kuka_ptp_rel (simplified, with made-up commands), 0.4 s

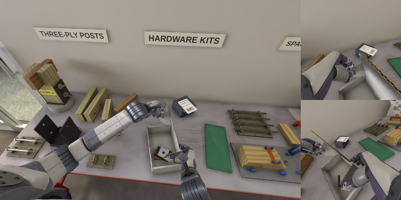R joints -15 9 -37 122 -26 -56 97, 411 -3 148, 38 65 -66, 81 -58 -11, 85, tips 15 -3 125, 21 96 126, 4 99 125, -12 95 122, -28 95 107. L joints 22 28 -37 104 17 -60 68, 581 100 173, 15 -47 -87, -97 -25 -3, 0, tips 16 -40 124, 26 -51 125, 4 -53 125, -12 -46 121, -27 -50 110. Torso joints 846. Base. Head 17 46. Camera 127 24 759, 67 21 -72, 30 -96 0

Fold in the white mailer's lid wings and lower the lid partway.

R: PTP_REL {A1 2.23, A2 1.52, A3 -1.95, A4 -0.88, A5 -0.63, A6 -1.04, A7 4.73}
R: GRIP(82.5)
R: SET_thumb({thumb_x -0.4, thumb_y -2.6, thumb_z -0.6})
R: SET_index({index_x 0.0, index_y 0.8, index_z -0.3})
R: SET_middle({middle_x 0.0, middle_y -1.9, middle_z -0.2})
R: SET_ring({ring_x 0.0, ring_y -2.7, ring_z -0.2})
R: SET_little({little_x 0.2, little_y -2.0, little_z 0.6})
L: PTP_REL {A1 -2.60, A2 -6.12, A3 1.41, A4 2.59, A5 -11.81, A6 -11.38, A7 12.00}
